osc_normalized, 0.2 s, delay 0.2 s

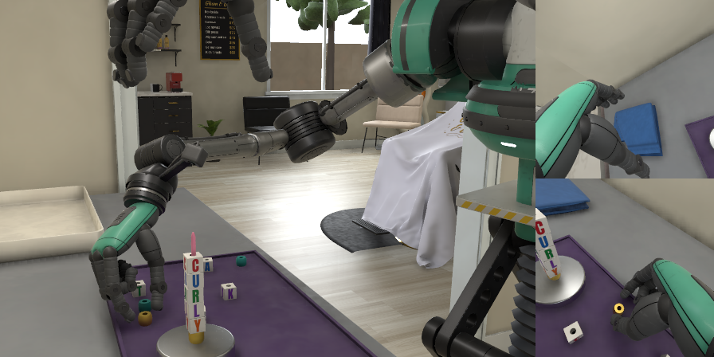R 531 -249 33, -11 37 -92, 97 26 -1, 15, tips 15 25 124, 15 67 126, 6 43 74, -10 40 66, -21 39 59. L 554 -13 335, 0 0 -100, -100 0 0, 96, tips 15 12 123, 21 -106 124, 4 -106 125, -13 -107 122, -28 -104 102. Camera 742 387 337, -52 -83 -20, -84 53 0

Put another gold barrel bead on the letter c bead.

[0.000, 0.001, -0.006, 0.000, 0.000, 0.000, 0.90, 0.000, 0.016, 0.000, 0.003, -0.023, 0.000, 0.000, 0.000, 0.000, 0.000, 0.000, 0.000, 0.000, 0.000, 0.000, 0.000, 0.000, 0.000, 0.000, 0.000, 0.000, -1.00, 0.000, 0.000, 0.000, 0.000, 0.000, 0.000, 0.000, 0.000, 0.000, 0.000, 0.000, 0.000, 0.000, 0.000, 0.000]
